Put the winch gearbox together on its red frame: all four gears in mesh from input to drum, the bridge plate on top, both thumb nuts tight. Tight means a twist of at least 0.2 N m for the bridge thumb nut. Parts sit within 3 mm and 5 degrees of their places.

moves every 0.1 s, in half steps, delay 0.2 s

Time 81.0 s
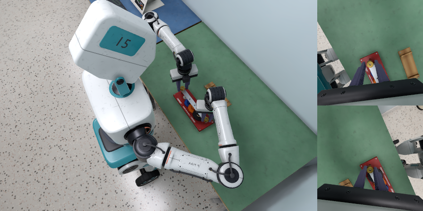C564 R547747350500600500401500510025e551693276 L519747397500600500597500525035e481687461

hold
hold
R500500500500508500500 L500500500500506500500
R500500500500546500500 L500500500500546500500
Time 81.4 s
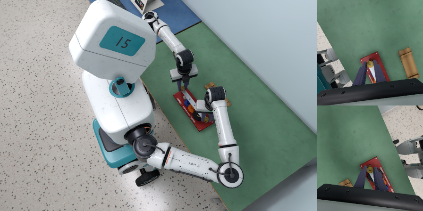C564 R547747350500600500401500510025e551693276 L519747397500600500597500525025e481687461

R500500500500588500500 L500500500500588500500
R500500500500608500500 L500500500500606500500
R500500500500610498500 L500500500498610500500
R500500500500610498500 L500502500498612500500
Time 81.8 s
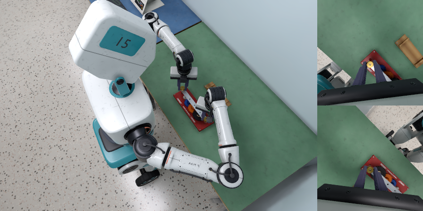C564 R547747350500600500414500552025e550693276 L519747397500600500598500481025e481687461

R500500500500610500500e500490500 L502502500500612500500
R500500500500612500500 L502502500500610500500
R500500500500612500500 L502502500500610500500
R500500500500610500500 L502502500498612500500
